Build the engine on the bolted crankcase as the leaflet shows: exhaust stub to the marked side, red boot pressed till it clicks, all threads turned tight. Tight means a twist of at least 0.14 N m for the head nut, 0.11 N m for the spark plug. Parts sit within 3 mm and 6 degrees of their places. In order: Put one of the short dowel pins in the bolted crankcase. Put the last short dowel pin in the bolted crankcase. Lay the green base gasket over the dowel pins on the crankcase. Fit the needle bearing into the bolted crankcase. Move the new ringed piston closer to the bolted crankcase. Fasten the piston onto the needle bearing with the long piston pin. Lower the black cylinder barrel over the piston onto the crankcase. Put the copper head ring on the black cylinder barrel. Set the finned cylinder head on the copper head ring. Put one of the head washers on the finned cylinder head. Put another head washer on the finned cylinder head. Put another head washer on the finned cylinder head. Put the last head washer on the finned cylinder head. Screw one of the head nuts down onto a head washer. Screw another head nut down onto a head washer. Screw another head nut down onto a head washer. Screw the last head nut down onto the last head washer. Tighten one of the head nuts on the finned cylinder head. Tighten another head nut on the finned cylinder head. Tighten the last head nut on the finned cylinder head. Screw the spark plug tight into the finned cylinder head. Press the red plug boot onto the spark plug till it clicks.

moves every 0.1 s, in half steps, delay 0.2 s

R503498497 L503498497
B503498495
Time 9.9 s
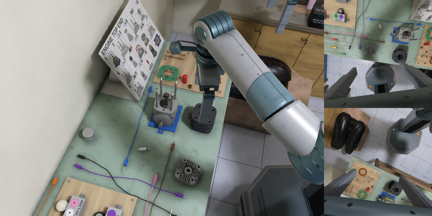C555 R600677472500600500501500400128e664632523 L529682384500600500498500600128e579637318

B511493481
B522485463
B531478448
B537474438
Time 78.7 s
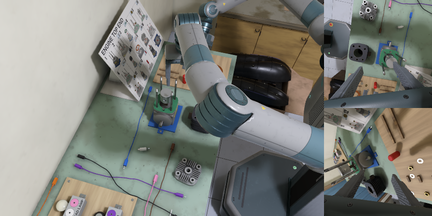C555 R536753479474573437564562545082e630692559 L523720430499600501402499481090e536640346

R588548565584448512500 L585594474500400497509
R589552563582444505500e493462496 L569606478501400499500e506492525
R589554560579446502500e483468492 L555612484501402499500e503498540
R585556556569450498500 L540612488500414500500
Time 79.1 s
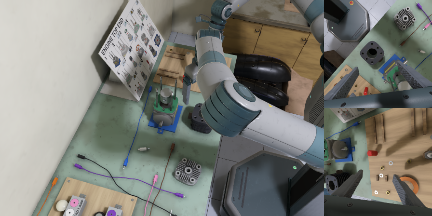C555 R551761491480593470540536584090e633684559 L538734426500600500427500431116e538637346

R577556548555460495500 L525608491500428500500
R555550532537474494500 L514586494500452500500
R537540520 L507562496501474499500
R520524508 L504534496
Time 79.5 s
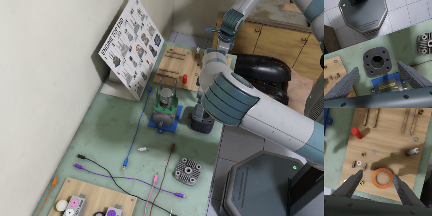C555 R563771499485599499517504598090e631682559 L543752425500600500463500407116e538638354

L503514497500496500500
R504502499
L501498499
hold
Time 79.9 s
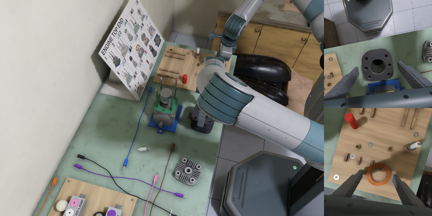C555 R566774500486599502515500599090e631684559 L543757425500600500468500405116e537640355

hold
hold
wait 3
R500506500499500501495 L500510497500500500490
R500512500500500503500 L503522497
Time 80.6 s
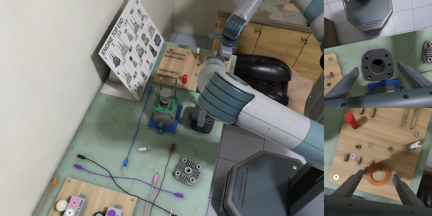C555 R565774501486599502515501599090e631684559 L543757425500600500468500405116e537640356

R500514500 L503538497
L503546497
L503544497
R500500497 L503536497
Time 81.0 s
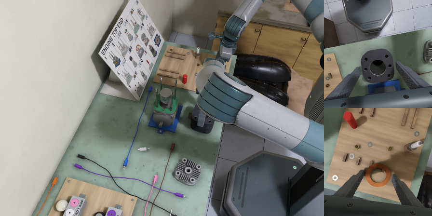C555 R565776501485599501515501599085e631685559 L543761425500600500468500405106e535643357

L503520497
hold
hold
R501498499500500500460
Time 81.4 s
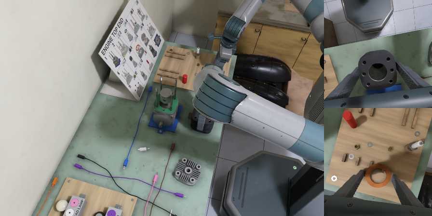C555 R565776501485599501515501599085e631685559 L543767425500600500468500405106e534646359

R501498499500500500460
R501498499500500500460
R501498499500500500490
R503498497500500500490 L501498499501500501460
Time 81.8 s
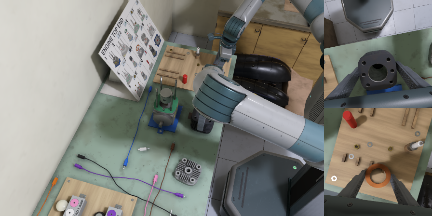C555 R565776501485599501515501599074e631685559 L543767425500600500468500405106e534646359

R503498497500500500490 L501498499501500501460
L501500499500500500460
L501500499501500499490
L501500499500500500490
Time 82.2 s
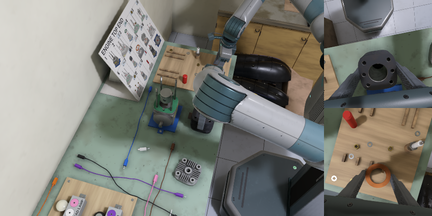C555 R565776501485599501515501599074e631685559 L543767425500600500468500405095e534646359

L501500499500500500490
hold
hold
hold
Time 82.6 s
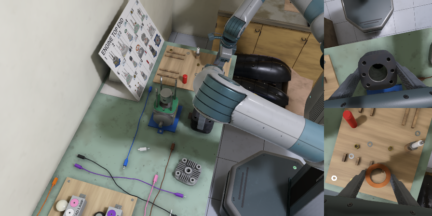C555 R565776501485599501515501599074e631685559 L543767425500600500468500405095e534646359

hold
L501480496
L500462497501504499500
L500440497501514499500
L500426500501526501500
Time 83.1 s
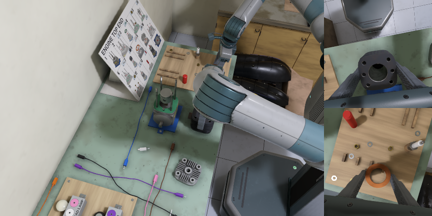C555 R565776501485599501515501599074e631685559 L544767424500600499468499405095e534645358

L501414499501536501500e513470470
L500418500501544501500e510476473
L497424500501546501500e507484473
L497438500501546501500e503492477
